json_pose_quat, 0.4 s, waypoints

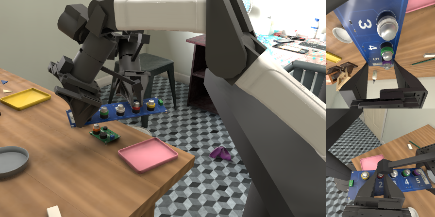R 422 -30 898, -11 74 -66, 98 21 7, 19. L 557 6 878, 51 9 -86, -36 92 -12, 69. Camera 427 623 1212, -10 -89 -45, -99 7 8
{"right": {"position": [0.422, -0.030, 0.898], "rotation": [0.299, -0.563, -0.717, -0.282], "gripper": 0.019}, "left": {"position": [0.557, 0.006, 0.878], "rotation": [0.268, -0.194, 0.944, -0.009], "gripper": 0.069}}

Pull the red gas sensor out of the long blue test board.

{"right": {"position": [0.424, -0.031, 0.899], "rotation": [0.322, -0.587, -0.706, -0.231], "gripper": 0.009}, "left": {"position": [0.557, 0.005, 0.878], "rotation": [0.264, -0.198, 0.944, -0.008], "gripper": 0.059}}
